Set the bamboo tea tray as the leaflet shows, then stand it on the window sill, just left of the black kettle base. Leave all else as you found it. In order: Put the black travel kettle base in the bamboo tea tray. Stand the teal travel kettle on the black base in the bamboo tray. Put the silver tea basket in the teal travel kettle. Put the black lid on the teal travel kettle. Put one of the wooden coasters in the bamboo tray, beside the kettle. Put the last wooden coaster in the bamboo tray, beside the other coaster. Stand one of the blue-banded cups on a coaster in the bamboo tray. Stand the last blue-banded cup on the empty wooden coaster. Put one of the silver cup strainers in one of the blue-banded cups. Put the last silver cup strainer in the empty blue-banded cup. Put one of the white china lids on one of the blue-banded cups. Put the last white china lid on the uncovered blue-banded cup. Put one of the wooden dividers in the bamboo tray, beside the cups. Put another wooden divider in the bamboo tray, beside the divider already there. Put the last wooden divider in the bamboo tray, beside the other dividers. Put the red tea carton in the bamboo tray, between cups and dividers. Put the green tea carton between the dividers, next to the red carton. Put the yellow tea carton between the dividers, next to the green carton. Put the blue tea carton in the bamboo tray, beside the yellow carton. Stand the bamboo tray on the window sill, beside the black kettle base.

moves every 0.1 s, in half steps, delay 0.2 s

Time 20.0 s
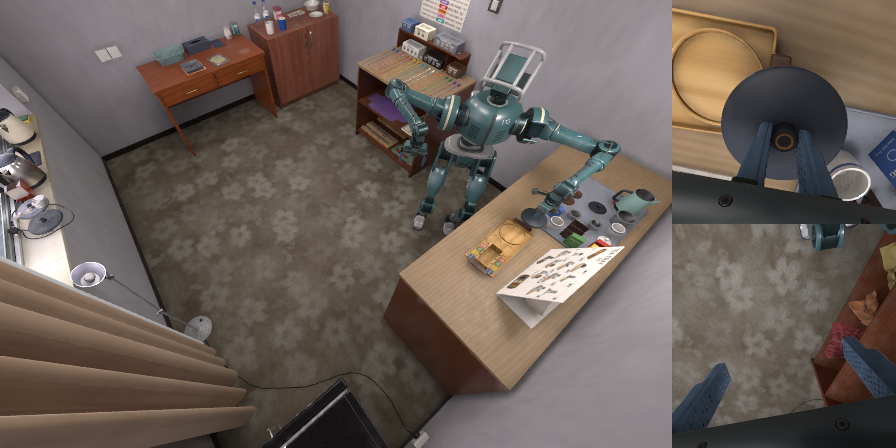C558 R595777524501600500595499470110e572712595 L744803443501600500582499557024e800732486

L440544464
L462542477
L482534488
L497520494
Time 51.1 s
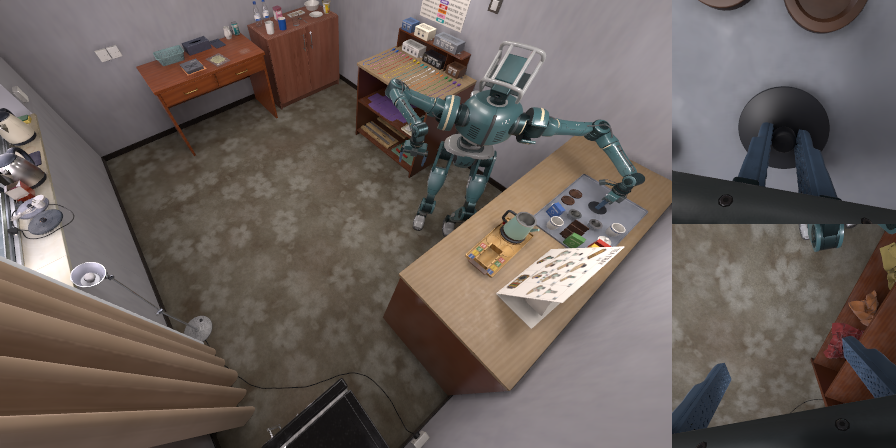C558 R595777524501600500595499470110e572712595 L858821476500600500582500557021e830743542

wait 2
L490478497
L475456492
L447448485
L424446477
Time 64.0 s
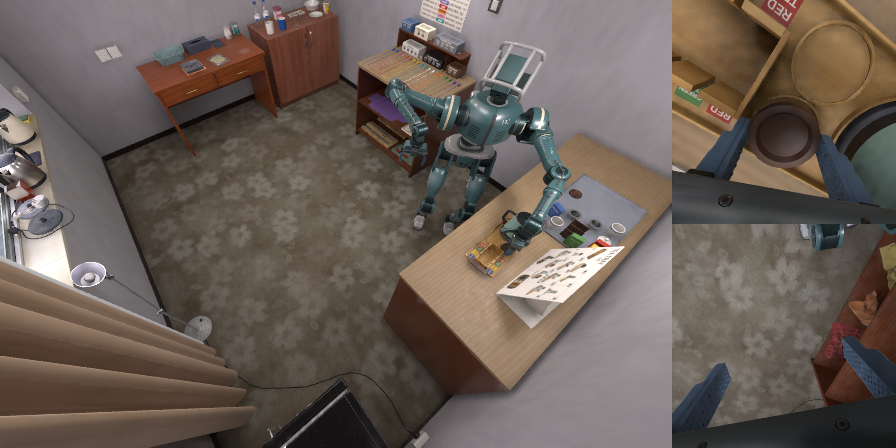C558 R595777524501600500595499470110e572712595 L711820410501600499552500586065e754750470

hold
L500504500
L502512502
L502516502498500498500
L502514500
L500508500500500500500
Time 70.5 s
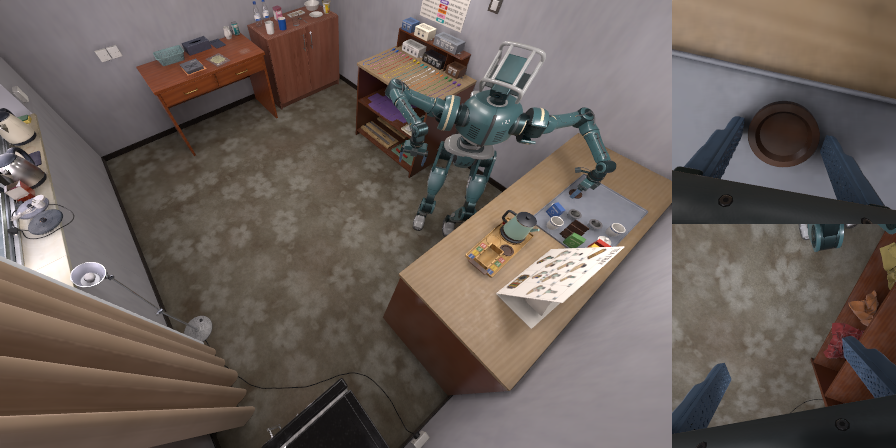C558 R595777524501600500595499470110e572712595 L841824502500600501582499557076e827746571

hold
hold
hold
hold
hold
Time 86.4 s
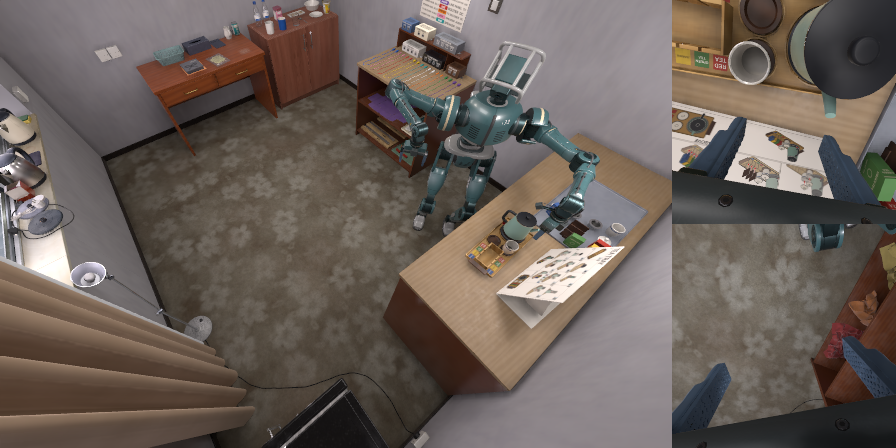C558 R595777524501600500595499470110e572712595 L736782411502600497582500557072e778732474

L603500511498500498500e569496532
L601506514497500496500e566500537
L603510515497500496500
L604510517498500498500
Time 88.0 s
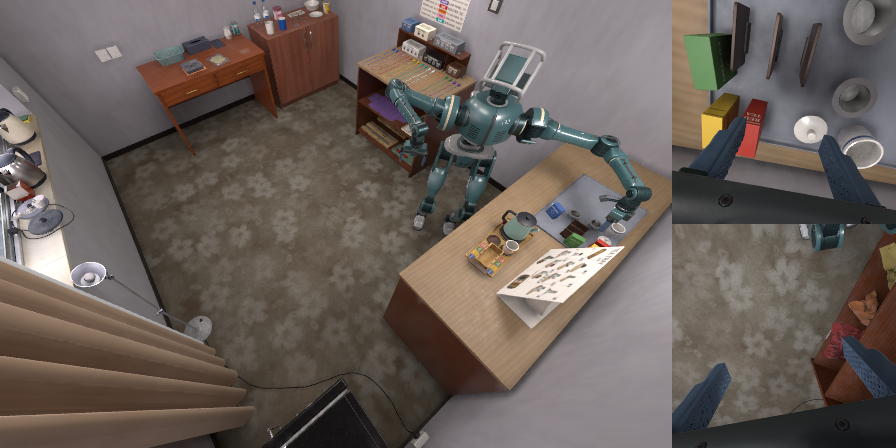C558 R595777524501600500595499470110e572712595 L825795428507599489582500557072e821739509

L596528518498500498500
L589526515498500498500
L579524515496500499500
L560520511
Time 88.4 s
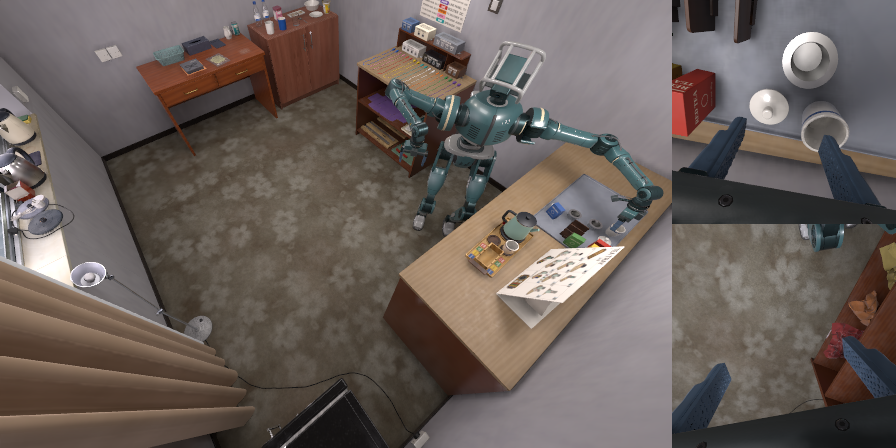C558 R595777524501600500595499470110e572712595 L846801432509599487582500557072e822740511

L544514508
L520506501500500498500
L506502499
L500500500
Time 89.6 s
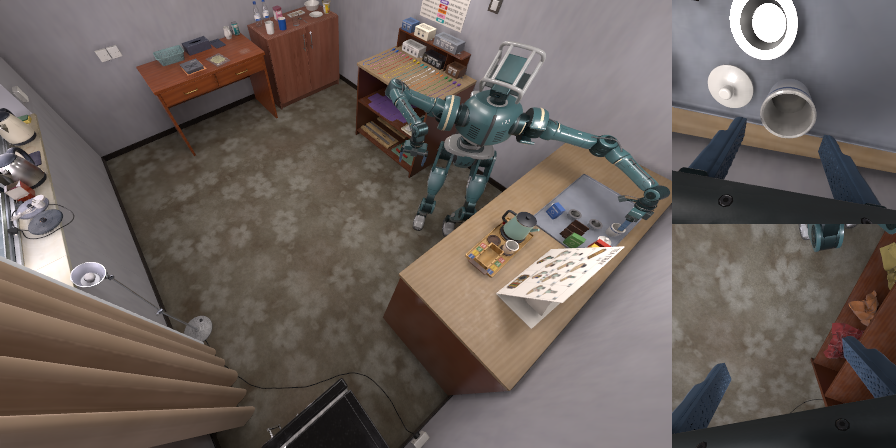C558 R595777524501600500595499470110e572712595 L856804434510598485582500557072e822741511

L500514502502500498500
L501528506501498496500
L501536504
L500534502500500498500
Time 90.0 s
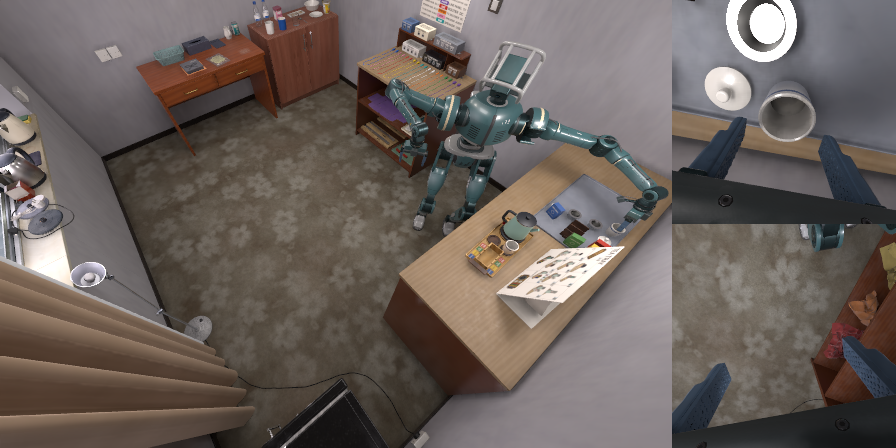C558 R595777524501600500595499470110e572712595 L856808434511598486582499558072e822742511

L500528500
L500522500
hold
hold
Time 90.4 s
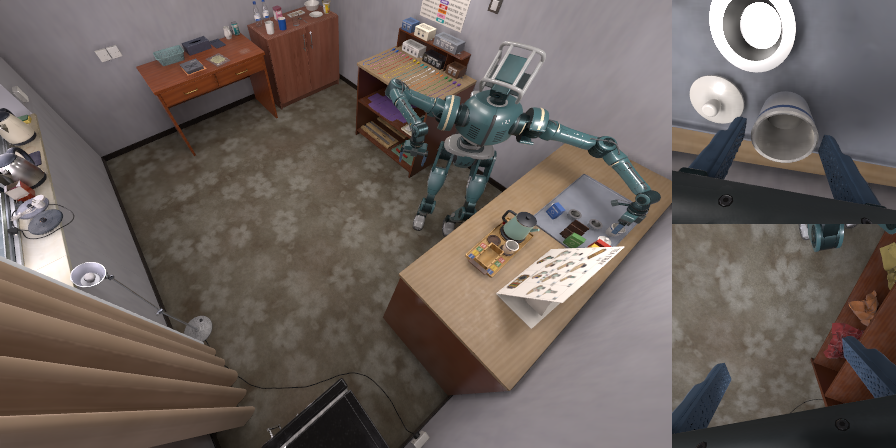C558 R595777524501600500595499470110e572712595 L856814435512598486582498557072e821743510

L500500500
L500500500500500500483
hold
hold
hold
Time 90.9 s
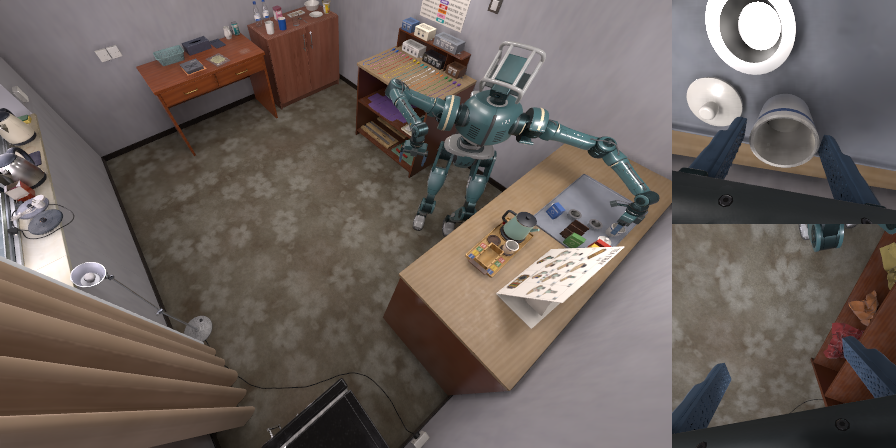C558 R595777524501600500595499470110e572712595 L856814435512598486582498557063e821743510

hold
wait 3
L498474498
L490448499
L464432501
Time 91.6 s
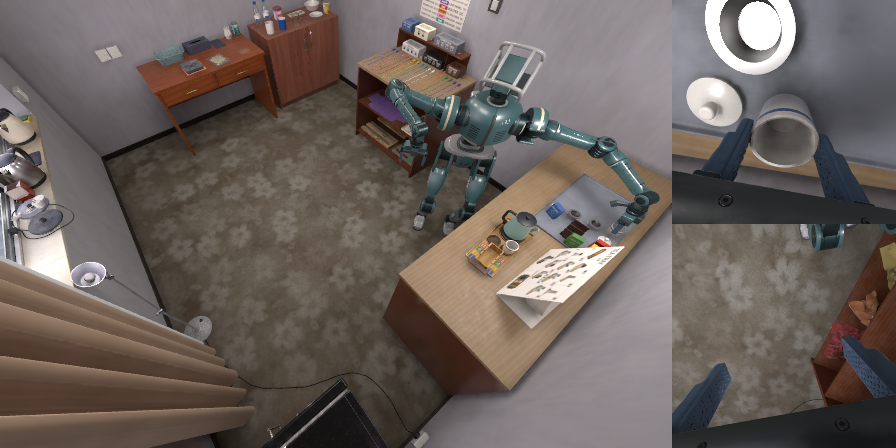C558 R595777524501600500595499470110e572712595 L856812434512598486582498557059e821743510

L437428497
L421434495
L410442495
L406448495
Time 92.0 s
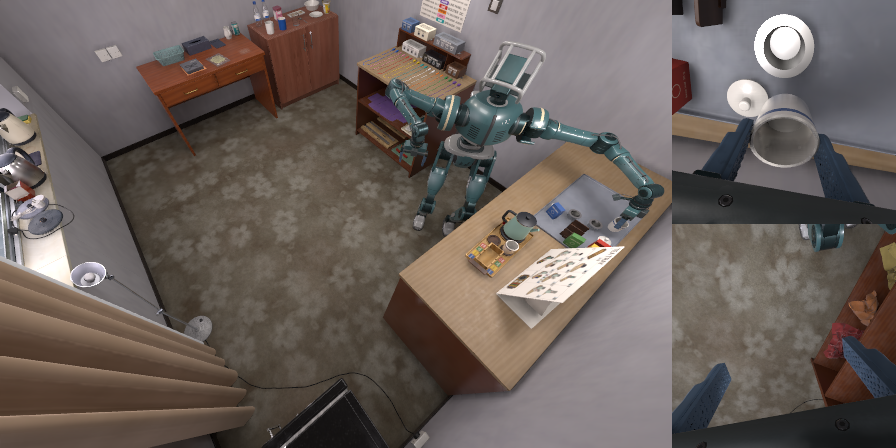C558 R595777524501600500595499470110e572712595 L844798434512598486582498558059e824740516

L404452496
L402456496
L400460494
L398462495
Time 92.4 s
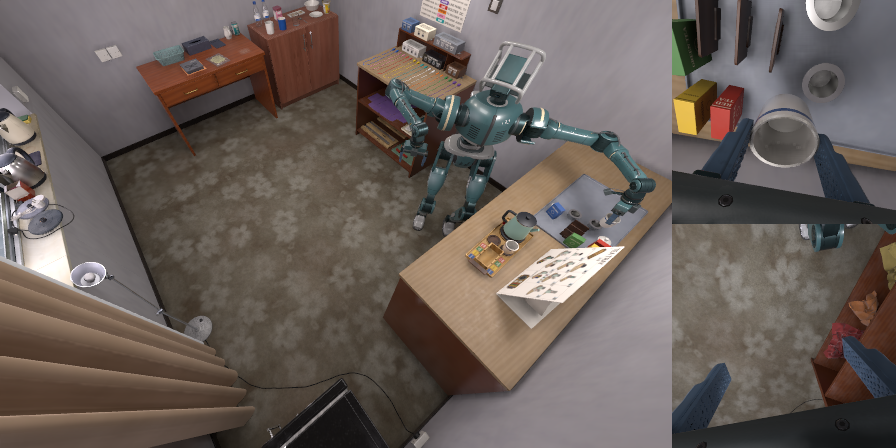C558 R595777524501600500595499470110e572712595 L823787433512598485582498558059e824739515

L400464494
L398464495e479488465
L398466493e474484461
L398470493
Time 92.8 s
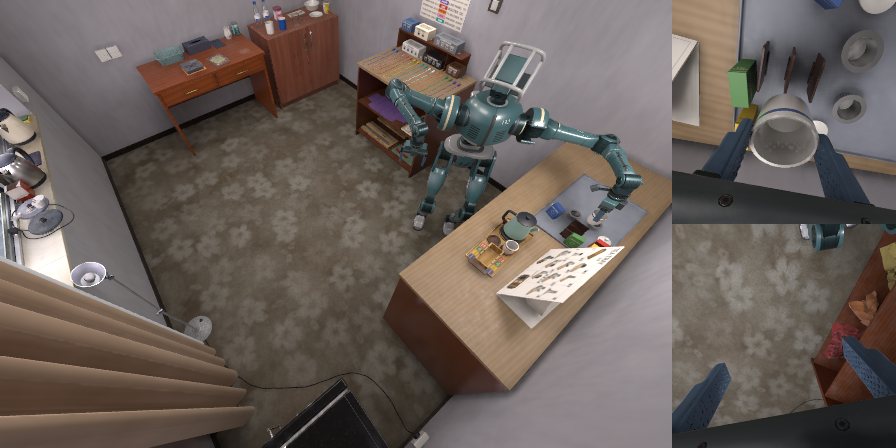C558 R595777524501600500595499470110e572712595 L801779431512598486582498558059e820738508

L398472495
L396472495
L398474495
L396476495
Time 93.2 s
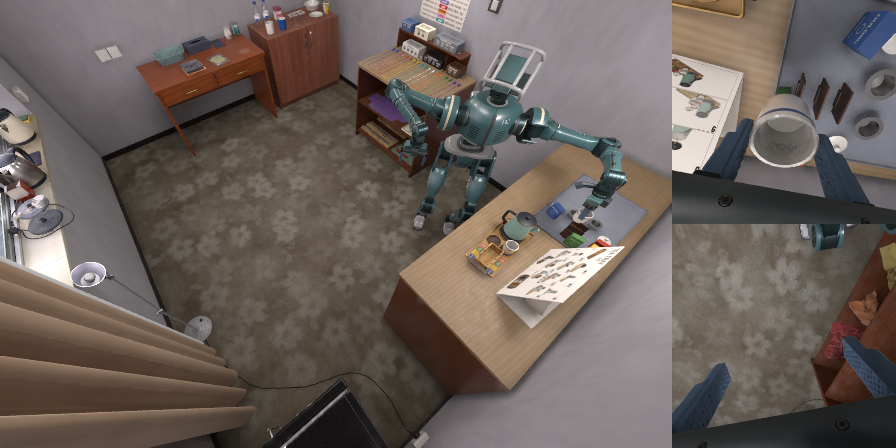C558 R595777524501600500595499470110e572712595 L778772430512598486582498558059e813735498

L396478495e449480453
L394480493
L396482493
L394486493
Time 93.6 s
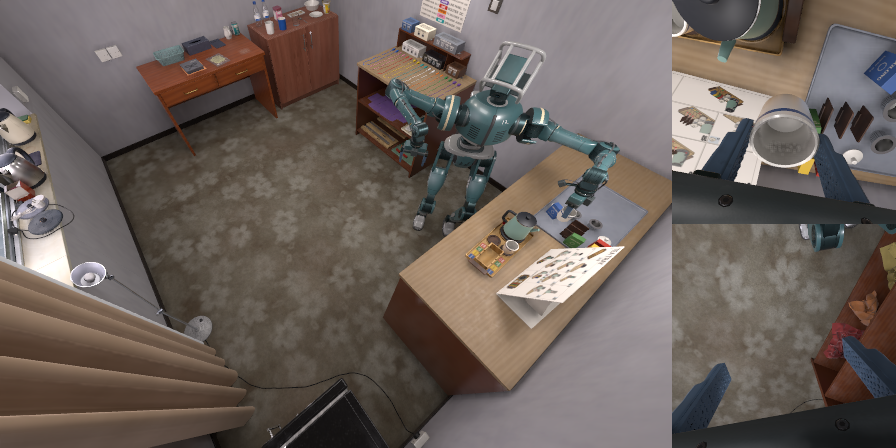C558 R595777524501600500595499470110e572712595 L755767428512598485582499558059e801731487

L394490493
L394494495
L394498495e418484467
L394506495
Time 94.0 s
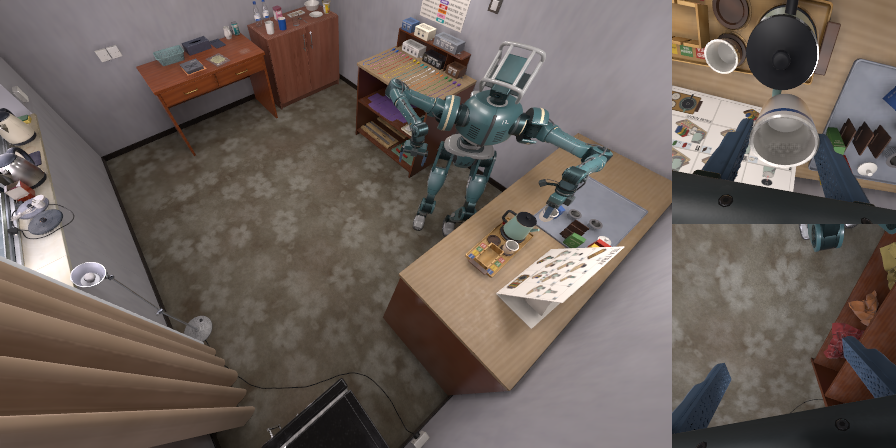C558 R595777524501600500595499470110e573712595 L731765427512598486582499558059e784729477

L396514493
L402532494
L412550495
L441576496
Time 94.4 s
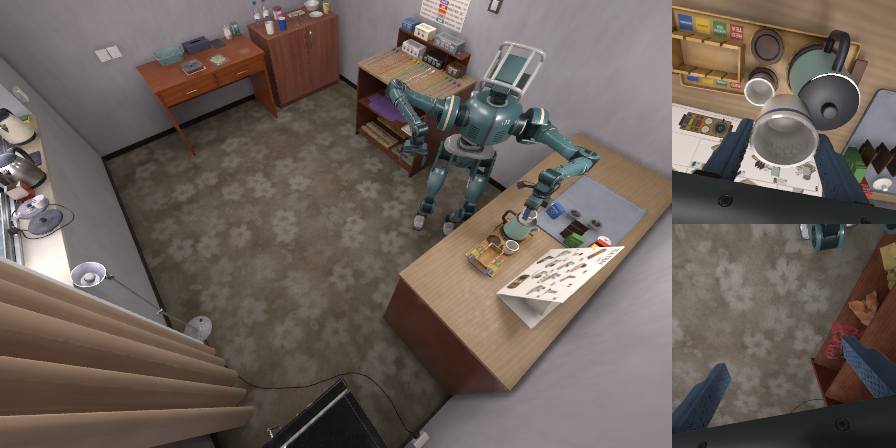C558 R595777524501600500595499470110e573712595 L709769425512598486582499558059e765729471

L471594498e483538494
L492604497
L498604498
L500596500
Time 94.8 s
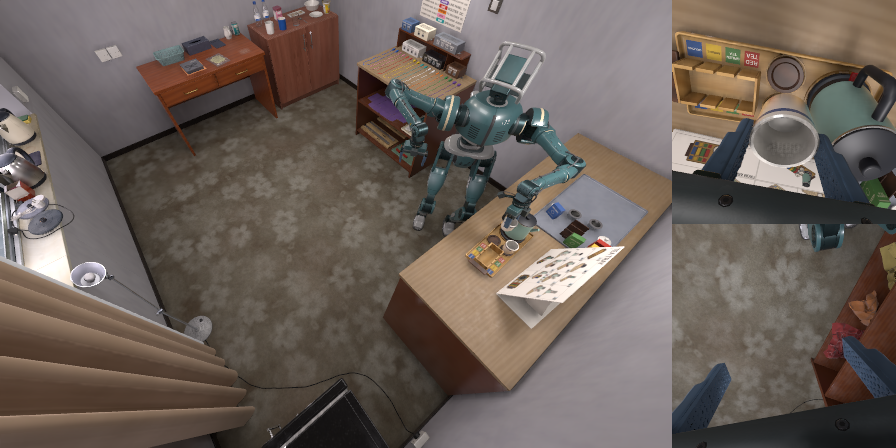C558 R595777524501600500595499470110e573712595 L700788425512598485582499558059e759737470

L500580500
L500562500
L500542500
L500520502
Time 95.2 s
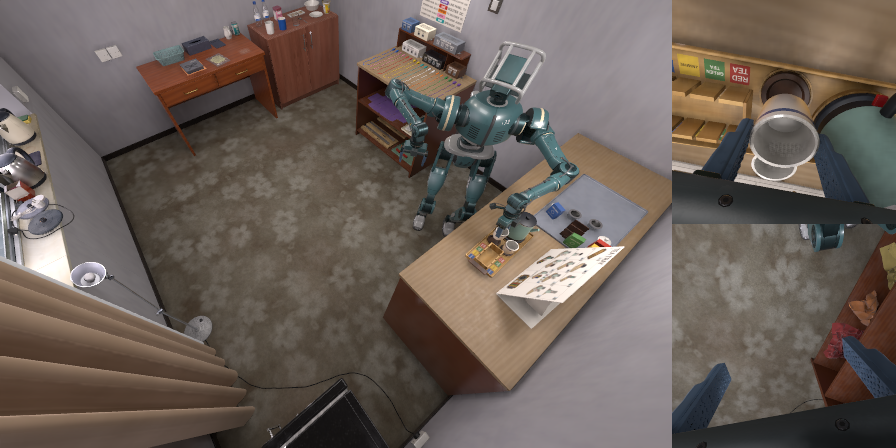C558 R595777524501600500595499470110e572712595 L700806425512598485582499558059e759746470

L500506500
hold
hold
hold
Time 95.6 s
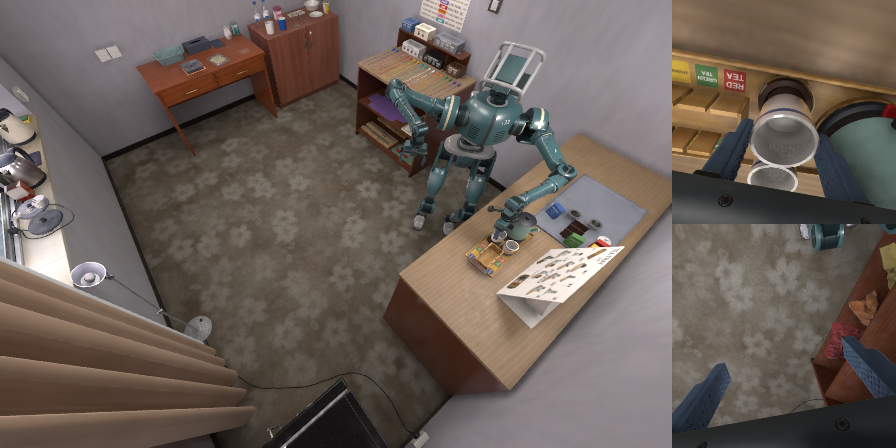C558 R595777524501600500595499470110e572712595 L700809425512598485582499557059e759748470

L500508500
L498518500e500502502
L500520500
L500512498
L500508500
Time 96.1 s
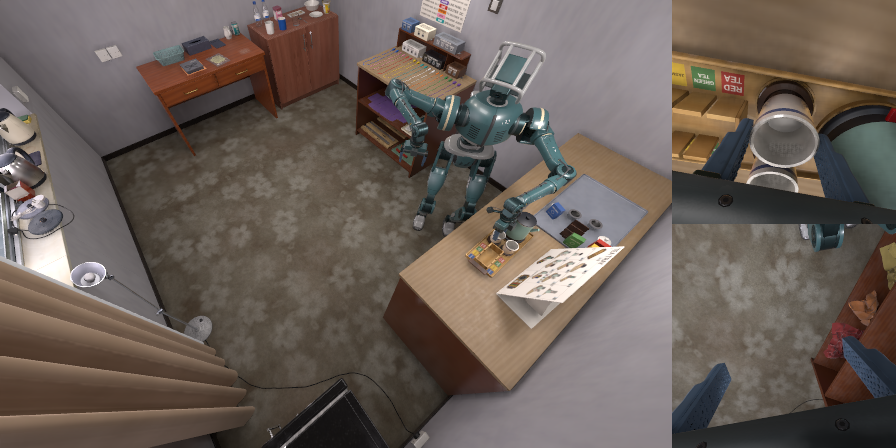C558 R595777524501600500595499470110e572712595 L700812425512598485582499557059e758748470

hold
hold
L500502500500500500510
L500502500500500500507
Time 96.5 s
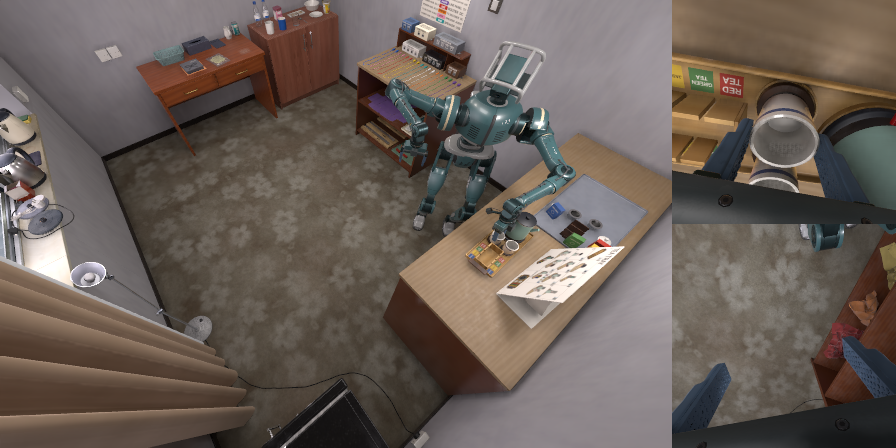C558 R595777524501600500595499470110e572712595 L700813425512598485582499557059e758749470

hold
hold
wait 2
L500468500
L500436500500500500508
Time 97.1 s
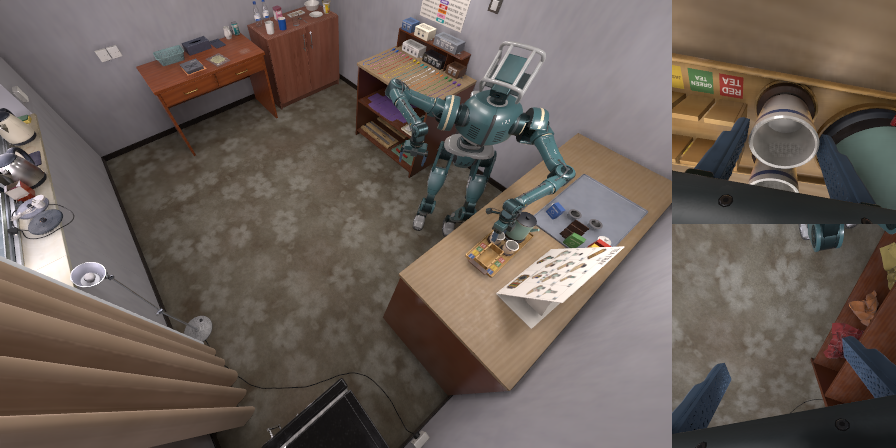C558 R595777524501600500595499470110e572712595 L700813425512598485582499557066e758749470

L500412500
L502402502e506450497
L511398505e512450500
L523402509502500502500e523454503
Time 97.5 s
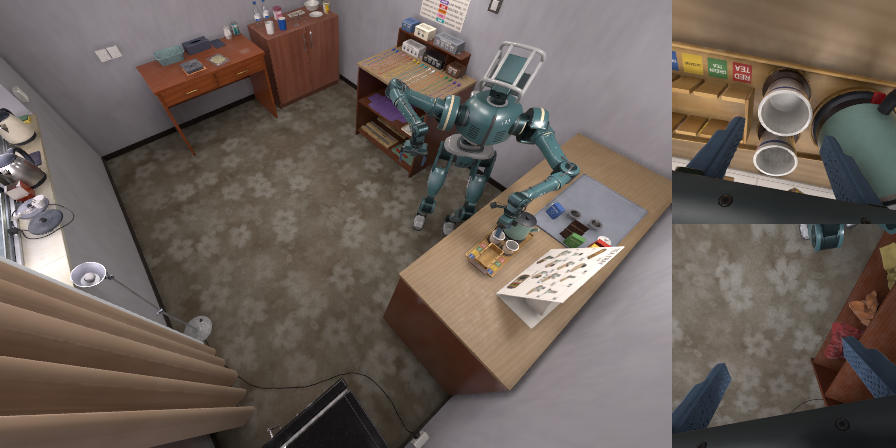C558 R595777524501600500595499470110e572712595 L700796425512598485582499558074e759741470

L549420515e550464509
L572440522502498502500e571476514
L589460528504496501500e584488520
L597480530505496503500e591498527
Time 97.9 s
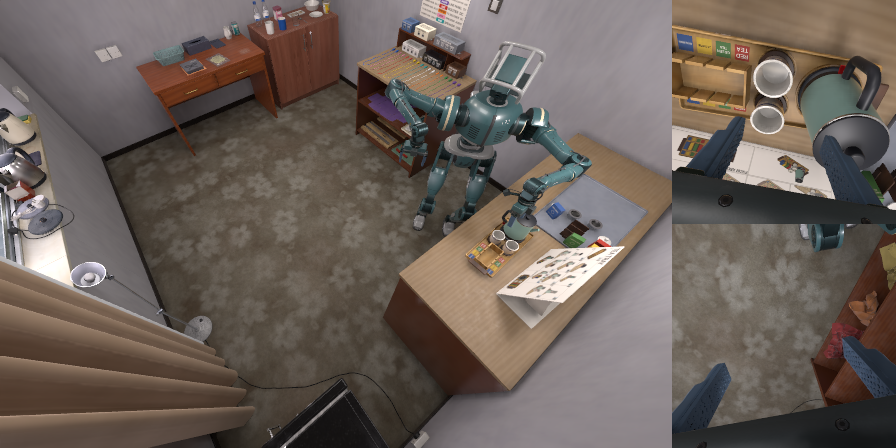C558 R595777524501600500595499470110e572712595 L710778428511598486581500558074e770733472

L599496530505498503500e594506535
L599504530505498503500e591508541
L599512530
L600518532504498501500
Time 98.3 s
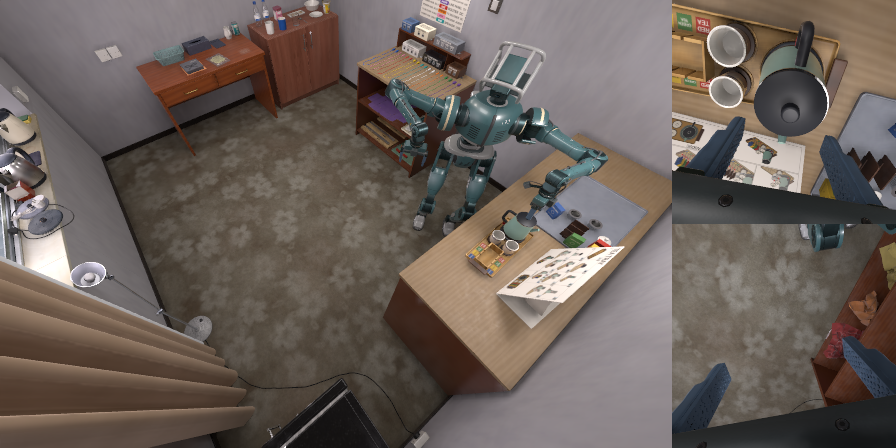C558 R595777524501600500595499470110e572712595 L732775435508599489580500560074e790733479

L597520530505496503500
L597522530505496503500
L597526530504498501500
L595530529504498501500
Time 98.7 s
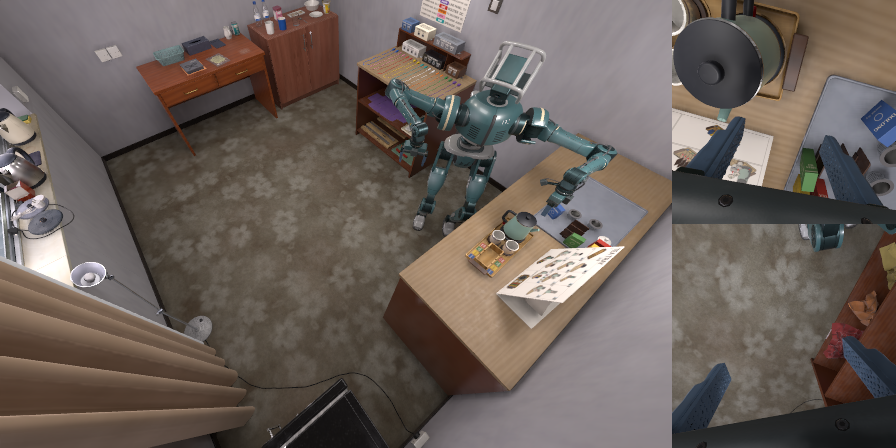C558 R595777524501600500595499470110e572712595 L753779442506599491579501561074e808737492

L593532529505498503500
L593532529505496503500
L593534529504496501500
L591536529504498501500
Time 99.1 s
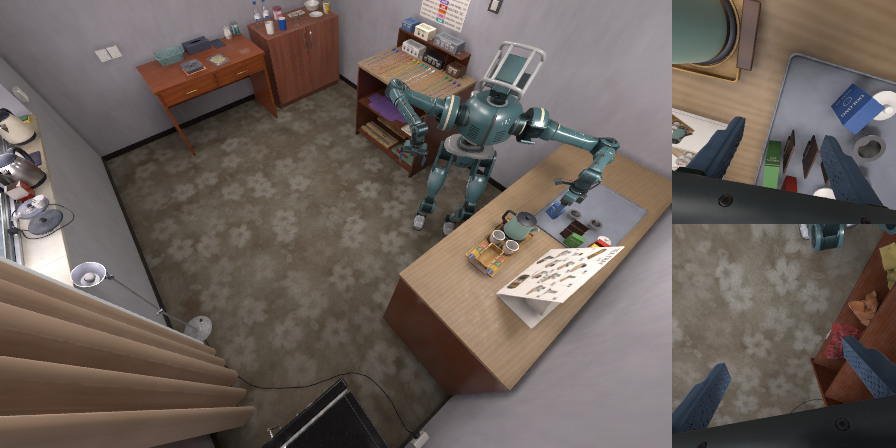C558 R595777524501600500595499470110e572712595 L774786448504600495578500563074e820739508

L593540529505498503500
L593540527503498504500
L589542528502498502500
L587544526502498502500
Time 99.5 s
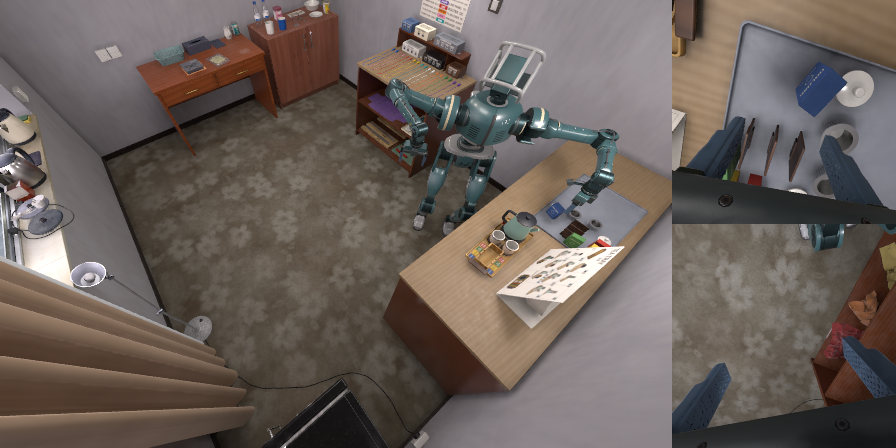C558 R595777524501600500595499470110e572712595 L795795455501600497577501564074e827739523

Re500500500 L578544523502496502500e510504541
L568540520502496502500
L549534515
L532530512502500500500
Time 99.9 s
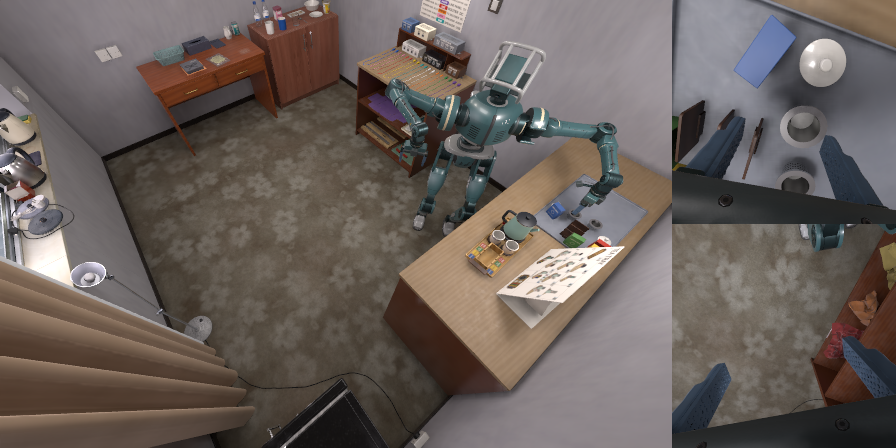C558 R595777524501600500595499470110e572712595 L812804460500600499575501566074e829739533

L515518504
hold
hold
hold
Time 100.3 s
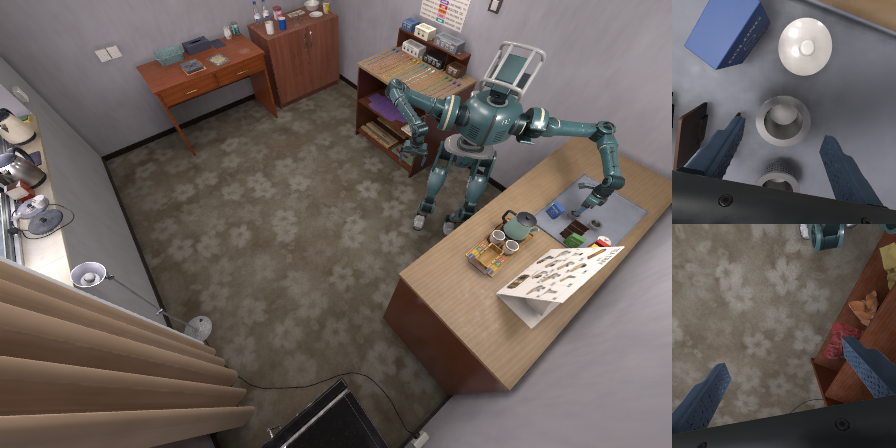C558 R595777524501600500595499470110e572712595 L816808461500600500575500566074e830739534

L500512498
L500524498
L500530500
L498530500
L500526500
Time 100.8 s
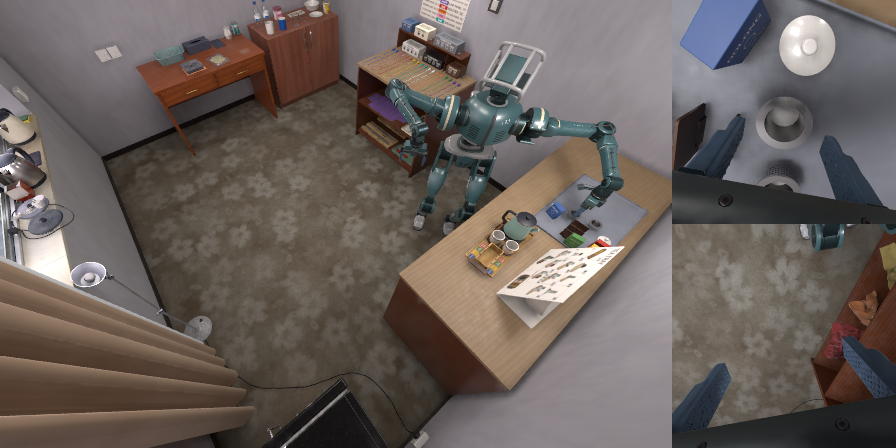C558 R595777524501600500595499470110e572712595 L816812461500600500576500566074e829739533

L500518500
L500510500
L500502500
hold
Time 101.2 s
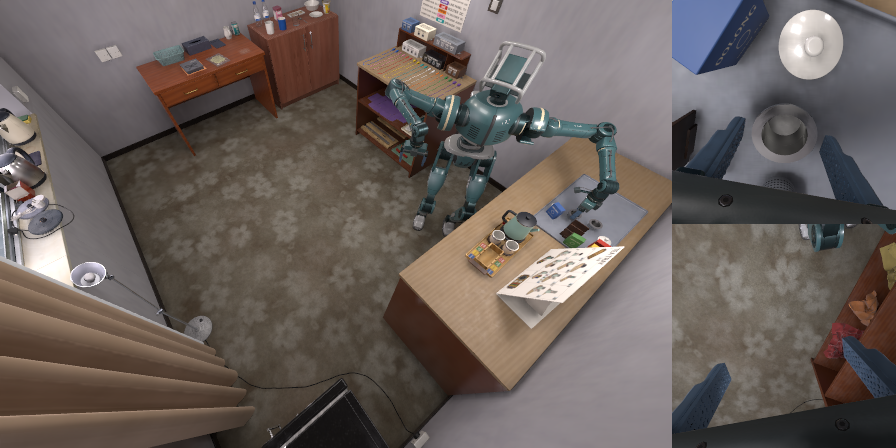C558 R595777524501600500595499470110e572712595 L816816461500600500576500566074e829739532

L500500500500500500483
L500500500
hold
hold
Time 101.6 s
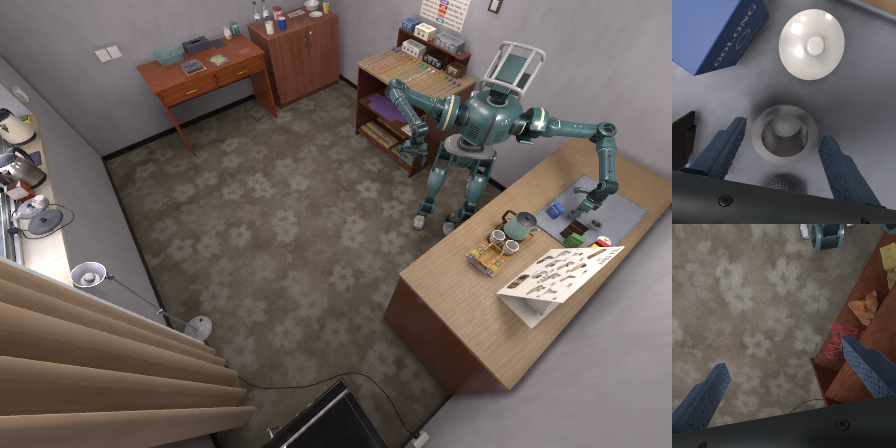C558 R595777524501600500595499470110e572712595 L816817461500600500576500566063e829739532

hold
hold
L500476500
L498448498
L485428492
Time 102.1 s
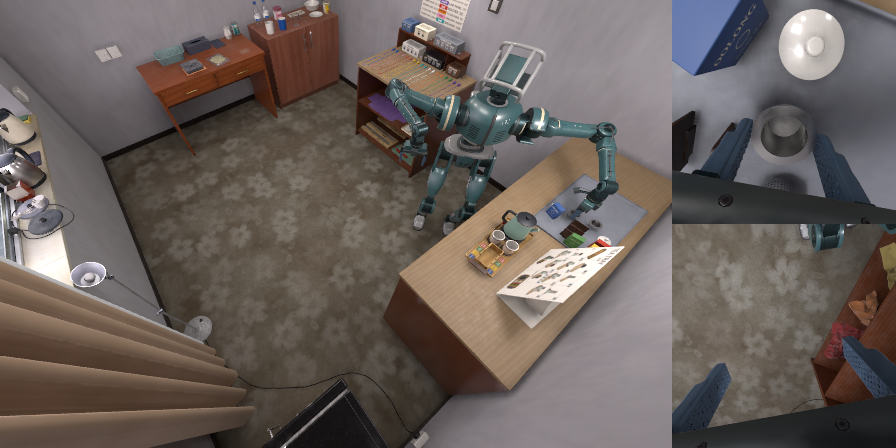C558 R595777524501600500595499470110e572712595 L816815461500600500576500566060e829739532

L467418483
L449426469
L435440455
L427454444
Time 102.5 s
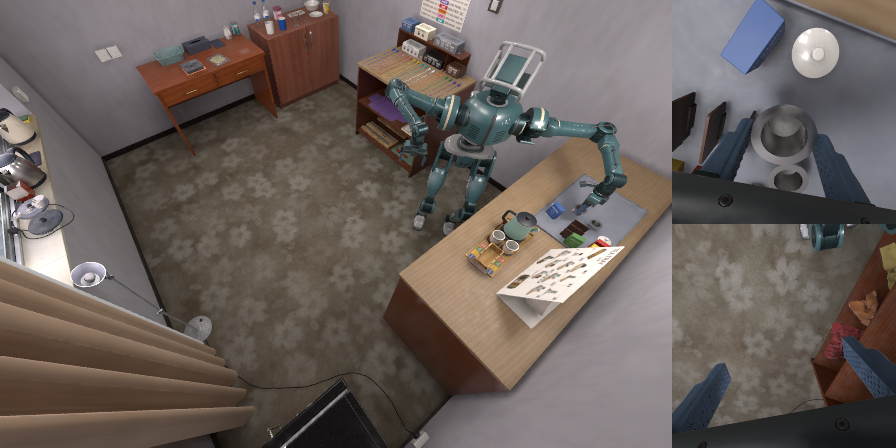C558 R595777524501600500595499470110e572712595 L809798457500600500575500566060e829739530

L426464436
L427474432
L429478429
Re500500500 L429482427e450494418
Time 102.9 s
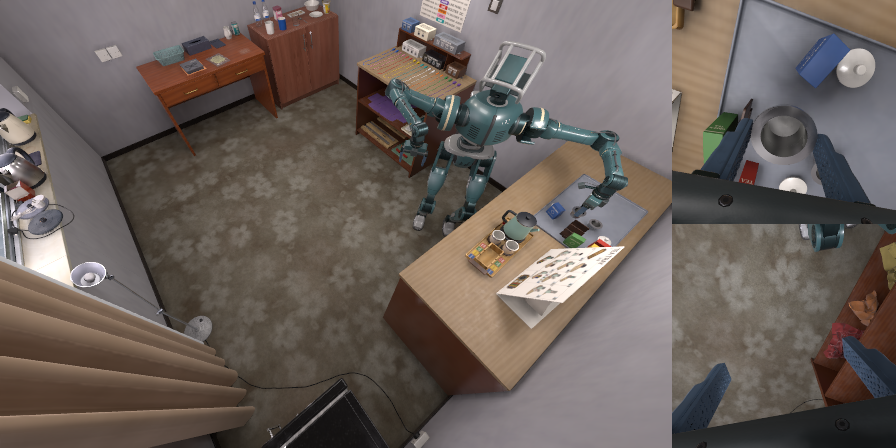C558 R595777524501600500595499470110e572712595 L793790444500600500575500566060e822740512

L429486425498500498500
L429490425
L427494430
L423496430
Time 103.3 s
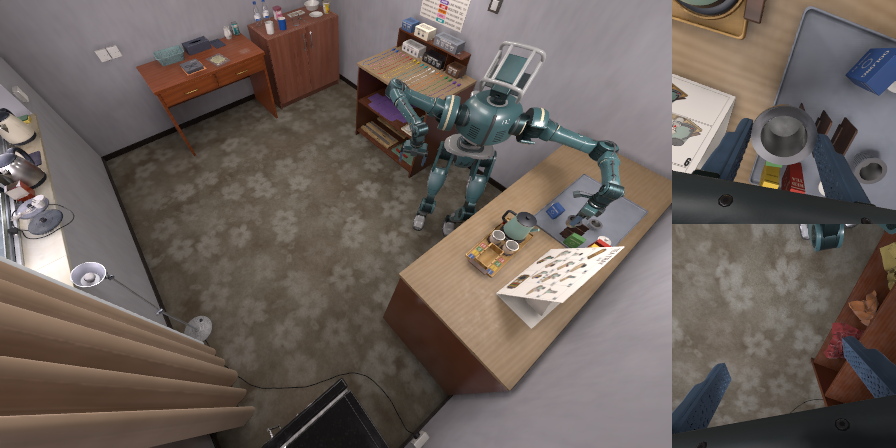C558 R595777524501600500595499470110e572712595 L778787427501600500575500566060e810739495

L420498433
L416500439
L411504446e412492450
L407508457e411492456
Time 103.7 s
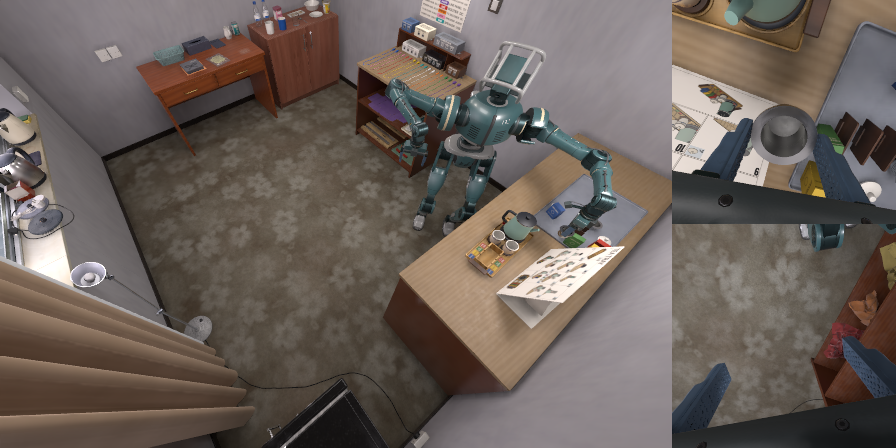C558 R595777524501600500595499470110e572712595 L760786413501600500575499566060e792739480

L404508467
L402510482
L398514493
L400520504
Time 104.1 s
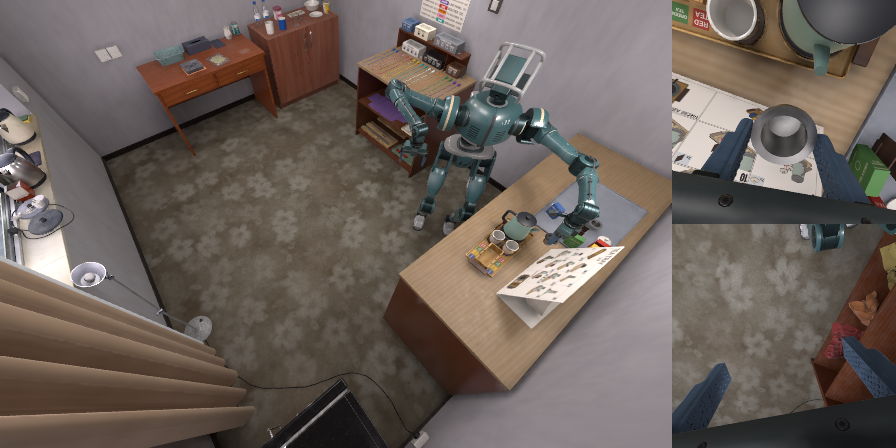C558 R595777524501600500595499470110e573712595 L739788405501600499575500566060e773738472

L403522514
L418524520
L430526522e469508496
L454526517e479504497
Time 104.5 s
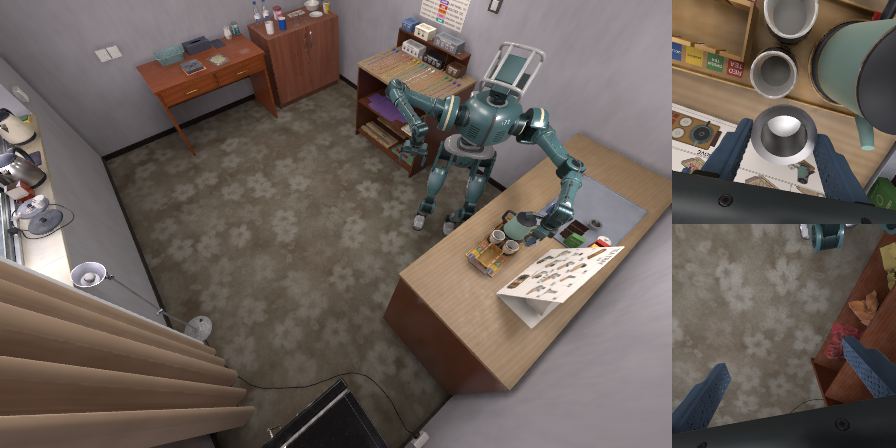C558 R595777524501600500595499470110e573712595 L718793408501600499575500566060e760741470

L473526510
L489516506
L496506503
hold
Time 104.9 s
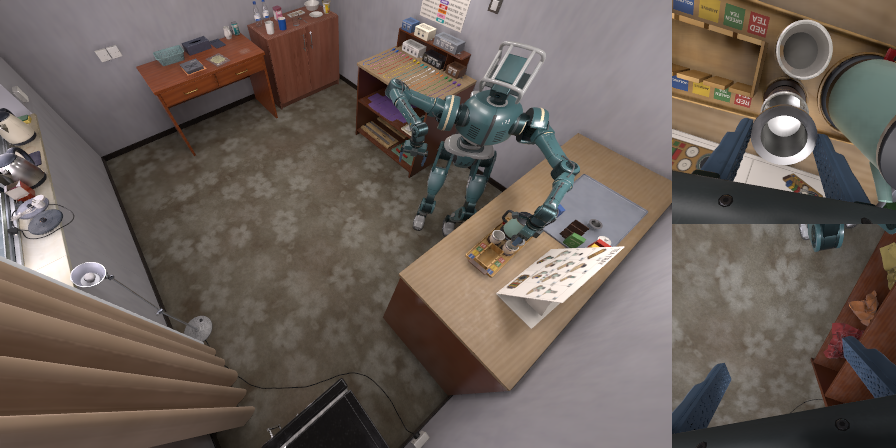C558 R595777524501600500595499470110e572712595 L711798410501600499575500566060e757742470

hold
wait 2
L502510500
L502524500
L502530500
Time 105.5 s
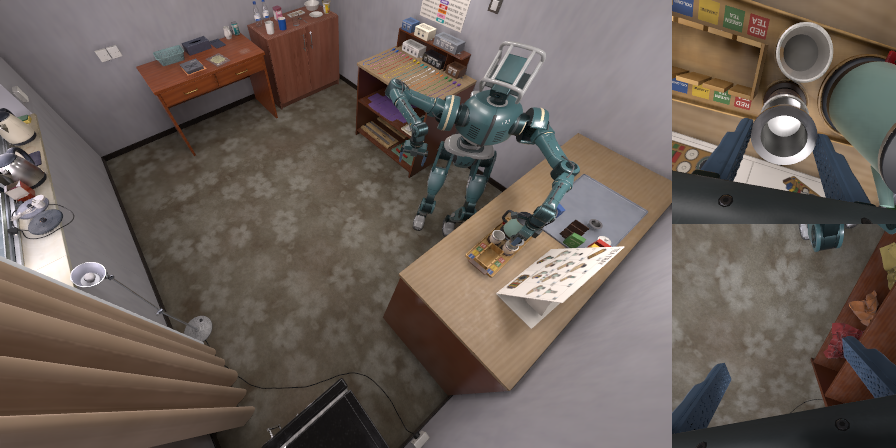C558 R595777524501600500595499470110e572712595 L711798410501600499575500566060e758742470

L502530500
L500530500
L500528498
L500524500
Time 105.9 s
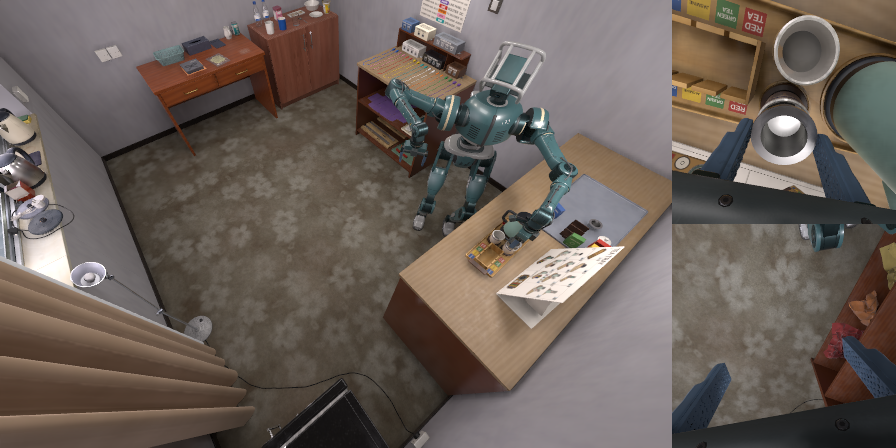C558 R595777524501600500595499470110e572712595 L712805410501600499575500566060e757746470

L500518500
hold
L498502500
hold
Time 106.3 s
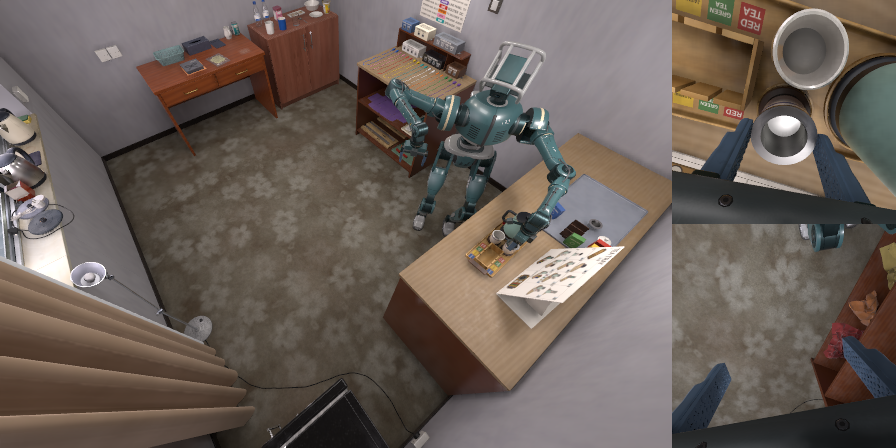C558 R595777524501600500595499470110e572712595 L712809410501600499575500566060e757748470

hold
L500500500500500500508
hold
hold
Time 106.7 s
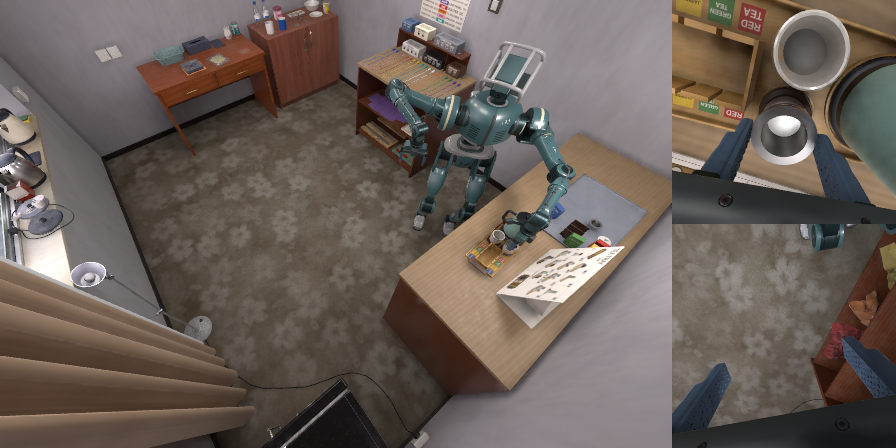C558 R595777524501600500595499470110e572712595 L711809410501600499575500566064e757748470

hold
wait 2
L511476494
L526452486500500500506
L551446474
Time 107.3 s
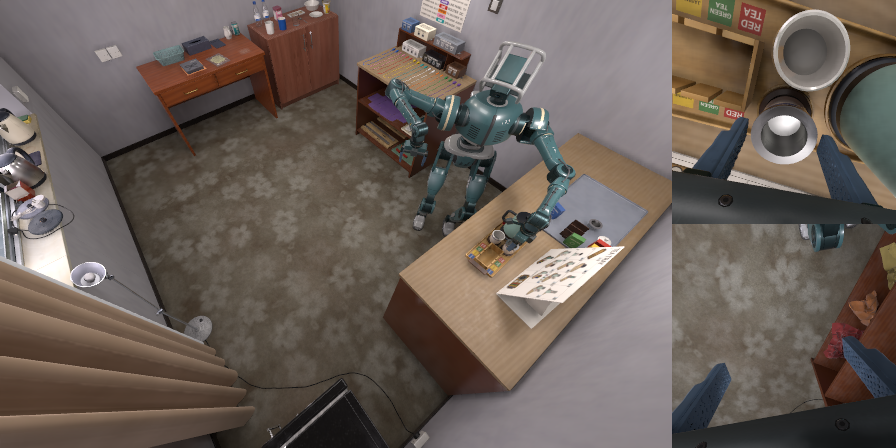C558 R595777524501600500595499470110e572712595 L712807410501600499575500566068e757747470

L576458465
L590470465
L597478472
Re500500500 L598482482e541484506
